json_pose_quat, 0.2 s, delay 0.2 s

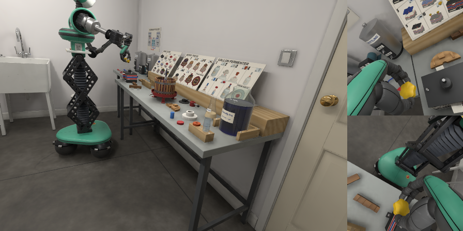R 387 -140 1021, 43 1 -90, -90 11 -43, 29, tips 15 20 124, 24 64 125, 5 64 125, -10 43 56, -22 41 51. L 437 99 1022, 1 0 -100, -97 -23 0, 29, tips 14 -24 124, 23 -68 125, 5 -68 125, -10 -43 56, -22 -42 51. Base. Camera -156 -1966 1184, 50 79 -35, 86 -50 10
{"right": {"position": [0.387, -0.140, 1.021], "rotation": [0.168, -0.653, 0.725, -0.144], "gripper": 0.029, "thumb": [0.015, 0.020, 0.124], "index": [0.024, 0.064, 0.125], "middle": [0.005, 0.064, 0.125], "ring": [-0.010, 0.043, 0.056], "little": [-0.022, 0.041, 0.051]}, "left": {"position": [0.437, 0.099, 1.022], "rotation": [0.000, -0.784, 0.621, -0.003], "gripper": 0.029, "thumb": [0.014, -0.024, 0.124], "index": [0.023, -0.068, 0.125], "middle": [0.005, -0.068, 0.125], "ring": [-0.010, -0.043, 0.056], "little": [-0.022, -0.042, 0.051]}, "base": [0.000, 0.000, 0.000]}

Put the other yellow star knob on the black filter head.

{"right": {"position": [0.387, -0.140, 1.020], "gripper": 0.014, "thumb": [0.018, 0.049, 0.116], "index": [0.021, 0.048, 0.119], "middle": [0.005, 0.051, 0.120], "little": [-0.021, 0.041, 0.051]}, "left": {"position": [0.438, 0.098, 1.022], "rotation": [0.001, -0.784, 0.621, -0.003], "gripper": 0.014, "thumb": [0.017, -0.052, 0.115], "index": [0.021, -0.053, 0.121], "middle": [0.005, -0.055, 0.120], "ring": [-0.011, -0.044, 0.055], "little": [-0.021, -0.041, 0.052]}, "base": [0.000, 0.029, 0.000]}
